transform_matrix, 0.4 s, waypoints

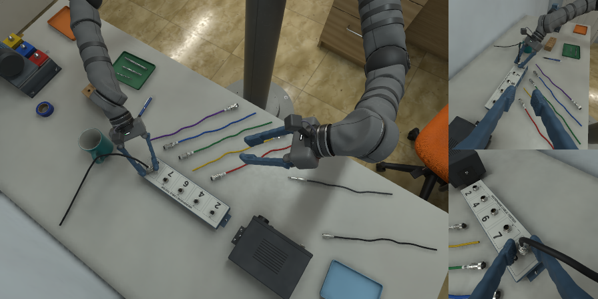R 684 -285 65, 57 40 -72, 57 -82 0, 27. L 651 30 293, 2 -80 -60, -99 8 -14, 30. Camera 869 40 897, -32 -11 -94, -18 98 -5
right matrix: 0.589 0.573 0.569 0.684 0.415 -0.819 0.396 -0.285 0.693 0.003 -0.721 0.065; gripper: 0.027
left matrix: -0.159 -0.987 0.017 0.651 -0.592 0.081 -0.802 0.030 0.790 -0.138 -0.597 0.293; gripper: 0.030

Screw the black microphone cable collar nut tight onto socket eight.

right matrix: 0.526 0.663 0.533 0.686 0.467 -0.749 0.471 -0.283 0.711 0.001 -0.704 0.063
left matrix: -0.159 -0.987 0.016 0.651 -0.591 0.082 -0.802 0.030 0.791 -0.137 -0.597 0.292
